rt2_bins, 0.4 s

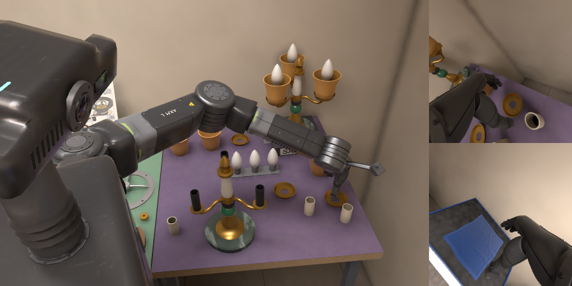R 340 -519 509, 0 0 -100, 100 0 0, 96, tips 15 -12 123, 21 106 124, 4 106 125, -13 107 122, -28 104 102. L 624 245 61, -1 0 -100, -77 -64 1, 80, tips 15 1 124, 23 -95 125, 6 -95 125, -10 -40 66, -21 -39 59. Base. Camera 91 -308 811, 24 74 -62, 93 -37 -8

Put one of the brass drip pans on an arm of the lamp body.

0 128 128 128 128 128 128 0 128 128 128 128 128 128 128 128 128 128 128 128 128 128 128 127 127 123 128 128 128 42 128 128 128 128 128 128 128 128 128 128 128 128 128 128 128 128 128 128
